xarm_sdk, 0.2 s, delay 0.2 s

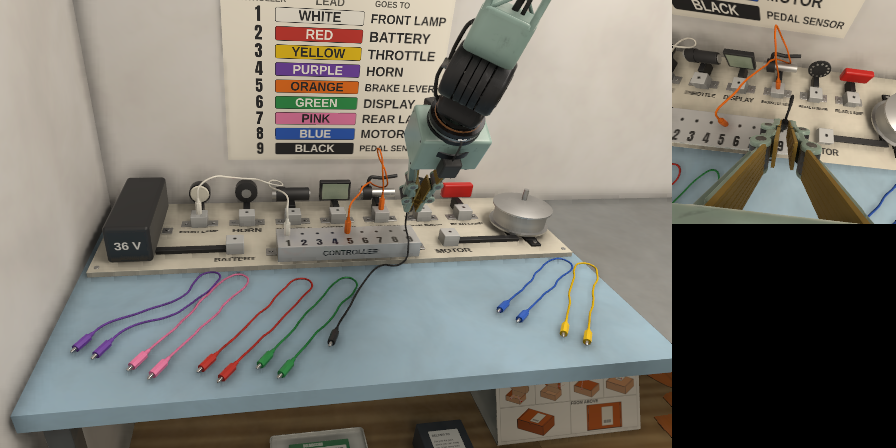R 729 447 985, 53 -1 -85, -1 -100 0, 11. Base. Camera -120 771 1414, 86 -17 -49, -16 -99 6
arm.set_servo_cartesian([729.5, 447.5, 984.5, 180.0, -32.2, -0.6])
arm.set_gripper_position(54)
base.move(0.0, 0.0, 0.0)

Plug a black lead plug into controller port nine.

arm.set_servo_cartesian([733.3, 448.0, 950.2, 180.0, -34.9, 0.4])
arm.set_gripper_position(0)
base.move(-0.1, 0.0, 0.0)
